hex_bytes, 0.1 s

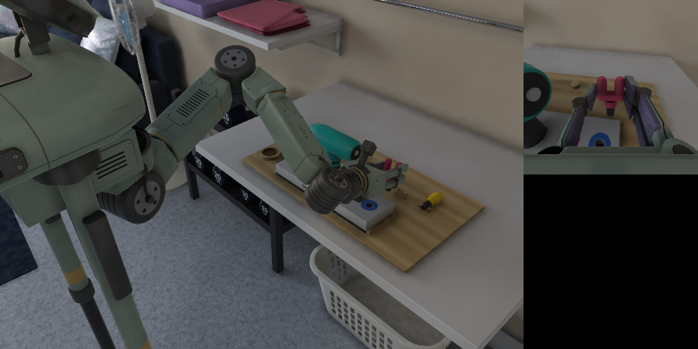R 266 603 832, 67 31 67, 71 -4 -70, 43. Base. Camera 738, -3 59 81, 100 5 0

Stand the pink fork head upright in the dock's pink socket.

7B577E7A67EC895812B80800800800
